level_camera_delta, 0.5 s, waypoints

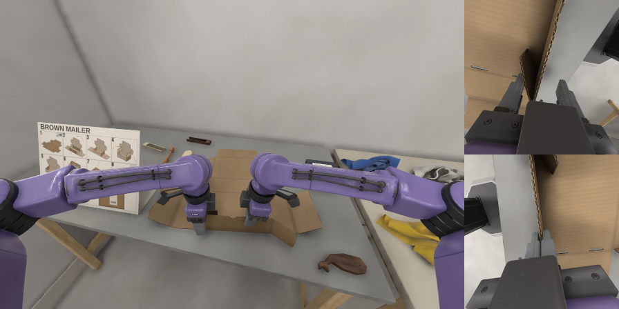R 53 460 286, -17 99 0, 0 0 100, 6. L -92 468 289, 0 100 1, 0 1 -100, 56. Base. Head 0 36. Camera 529, 0 59 81, 100 0 0

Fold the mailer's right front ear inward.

R500500500500500500549 L500501500500500500454
